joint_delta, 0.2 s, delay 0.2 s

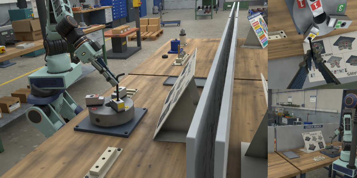R joints 47 22 -13 103 55 41 -92, 454 -425 208, 61 -10 -79, 9 99 -5, 7. Torso joints 326. Base. Camera 702 -1385 540, -16 92 -35, 99 14 -7

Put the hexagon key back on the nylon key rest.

R489486487486468526550493 B500500500
